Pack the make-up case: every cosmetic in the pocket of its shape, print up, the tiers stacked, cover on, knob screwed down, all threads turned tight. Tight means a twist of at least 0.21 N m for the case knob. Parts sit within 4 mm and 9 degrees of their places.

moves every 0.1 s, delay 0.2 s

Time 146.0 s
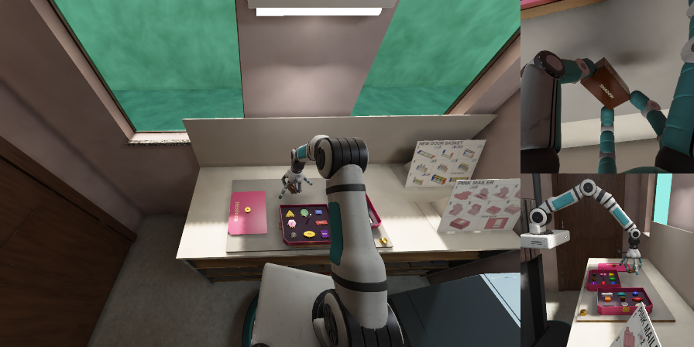C549 R552703400500600498458501591055t500464647i604467636m522530648r480528647l392465634e550570327

R564498474499507499500
R564498474499507499500
R564499474499507499500
R563500474499507500500
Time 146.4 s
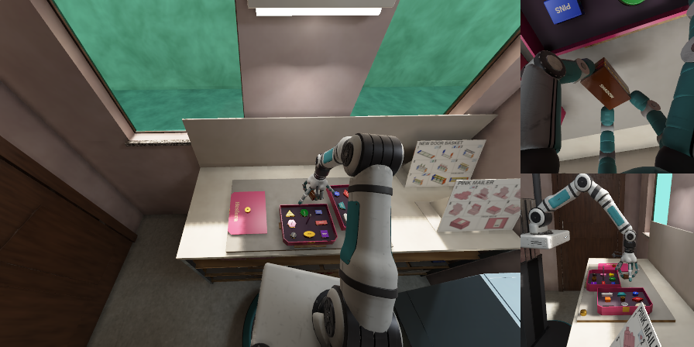C549 R580703389500600497469503595055t500464647i604467636m522530648r480528647l392465634e565566322

R563499474499507500500
R564499474499508499500
R564499475499508499500
R563499474499507499500
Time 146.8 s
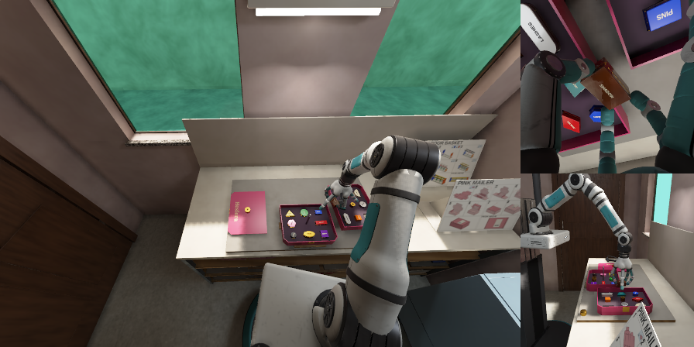C549 R608703377499600496480504598055t500464647i604467636m522530648r480528647l392465634e579566317

R562499474499507499500
R559500476499507499500
R553500479499506499500
R536500485499504499500
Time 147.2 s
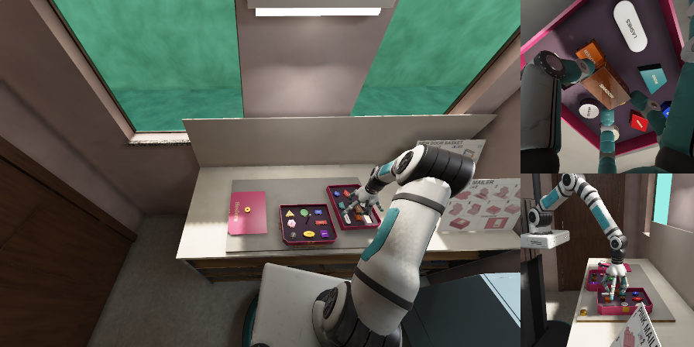C549 R636703366499600495491505599055t500464647i604467636m522530648r480528647l392465634e593569311

R519499492500502499500i500500501m496496498r501497499
R507499496
R501499498500500499500
Ri501499499r502498499
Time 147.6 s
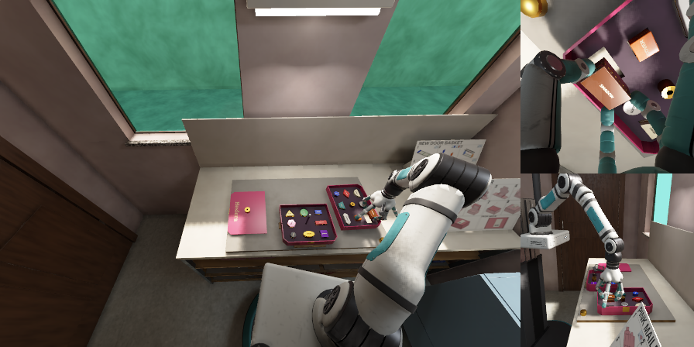C549 R646703362499600494495506600055t500464647i605466636m521530647r479528647l392465634e597571309

Ri503499497m498496499
R499499500
Ri501500499
R498499500i497501502
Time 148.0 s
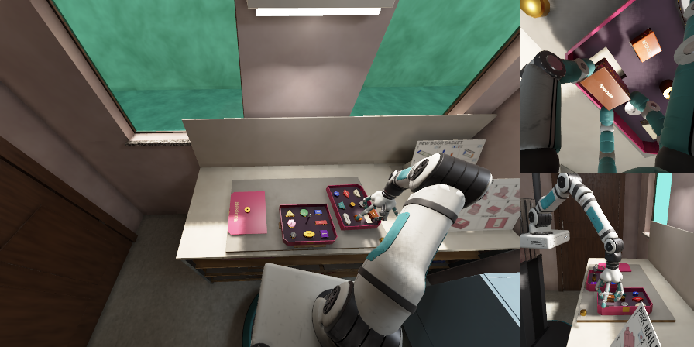C549 R647703362500600494495506600055t500464647i606466635m521530647r479528647l392465634e598571309

R498499500
hold
hold
R500503499
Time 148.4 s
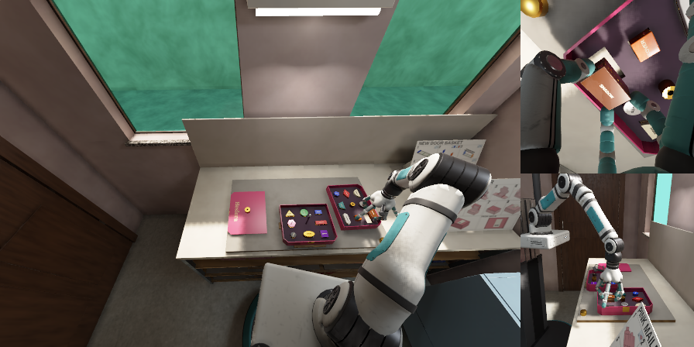C549 R646703362500600494495506600055t500464647i604466637m521530647r479528647l392465634e598571309

R500507499
R500511499500501500500
R500512499
R500512498
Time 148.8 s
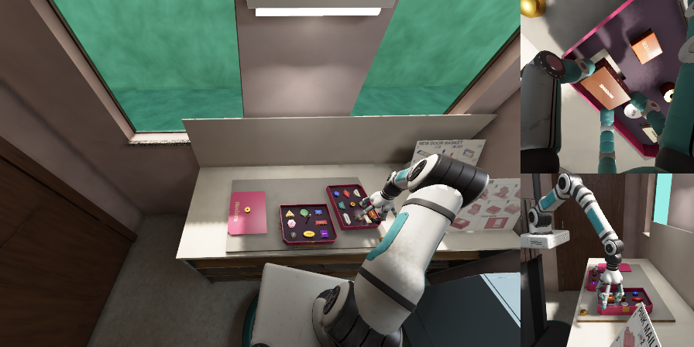C549 R646706362500600494495506600055t500464647i603467637m521530647r479528647l392465634e598572310

R499511498
R499509499
R500507500
R500504500
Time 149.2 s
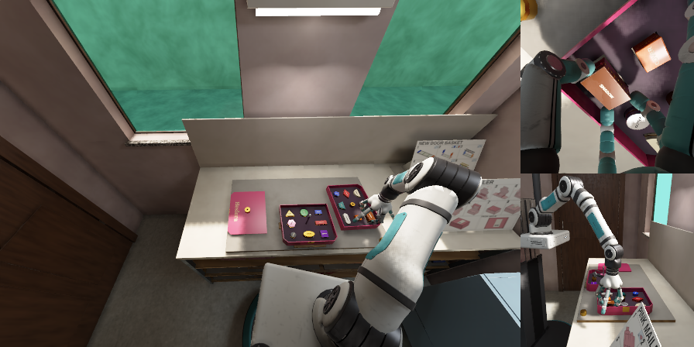C549 R646712362500600494495506600055t500464647i603467637m521530647r479528647l392465634e599576311

R499502499
hold
hold
hold
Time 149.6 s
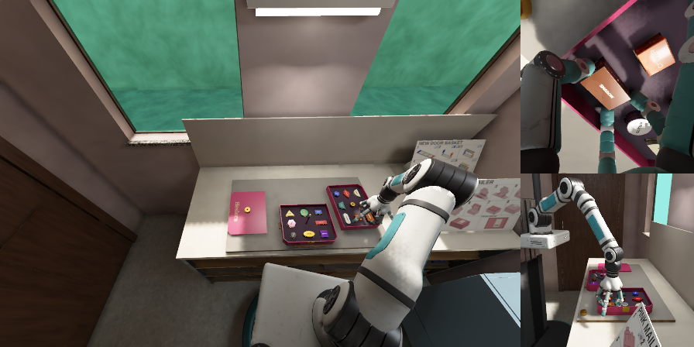C549 R646714362500600494495506600055t500464647i603467637m521530647r479528647l392465634e600578312

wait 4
R500499499t500502499m499498499r501499499
Rt500499500m500499500r500499500
Rm500501500r500501500
Rm500501500r499501500
Rt500499500m501501500
R499499499m501501500r499502500
Rt500498500m502502500r498503500
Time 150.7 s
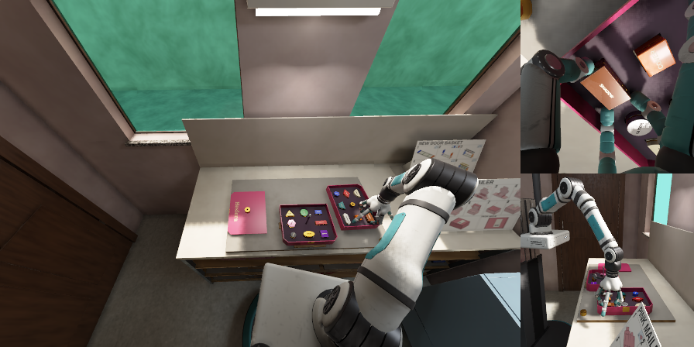C549 R646714362500600494495506600058t500463647i603467637m522531648r479529647l392465634e600578312

Rt500498500m501502500
Rr499501500
hold
Rr499500500
hold
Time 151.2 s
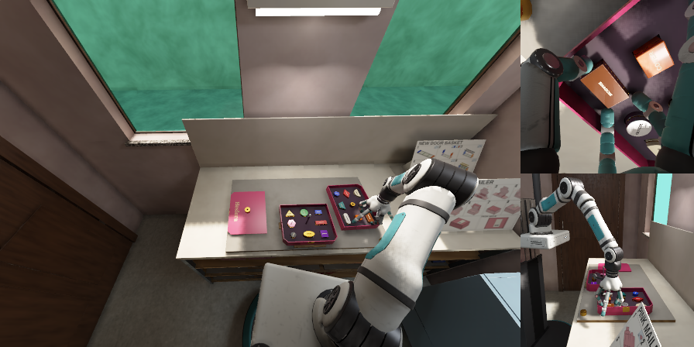C549 R646714362500600494495506600063t500460647i603467637m523533648r477531647l392465634e600578312

hold
R500489499
R500479499
R500475499i504499497m500499499l498499498
R499478499t500501499i507498495r501500500l497499497
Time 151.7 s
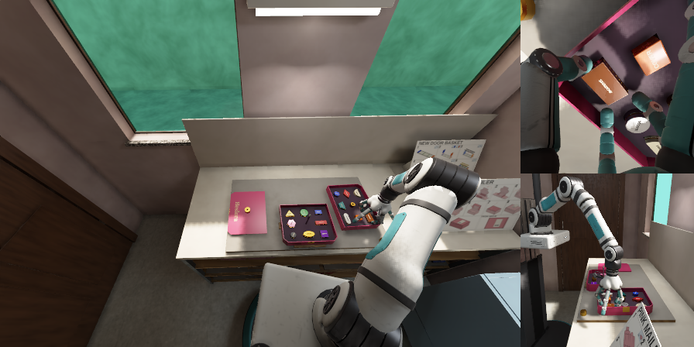C549 R646709362500600494495506600063t500460647i603467637m523533648r477531647l392465634e599575310

R499487499i508497494l496499496
Rm500499500
Ri503499497
Rl498499498
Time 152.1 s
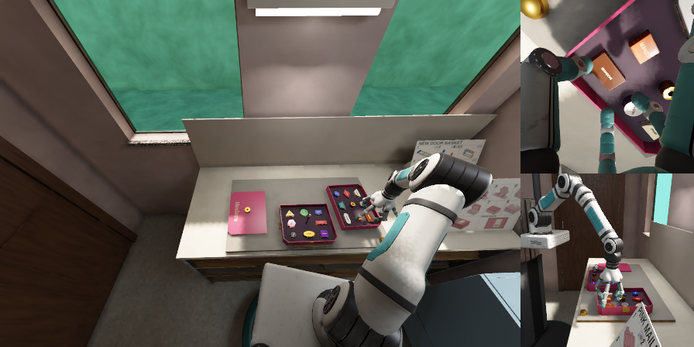C549 R646704362500600494495506600062t500461646i611464631m523532647r477531647l391465633e598571309

Rl496499496
Rt500493503i498500501m504506502r495506502l500499500
Rt500476505i490503507m514519504r486519504l508502506
Rt500459503i481506512m524533502r476533502l517505511
Rt500460498i480507511m525535498r474535498l521507512
Rt500473496m518526496r481526496
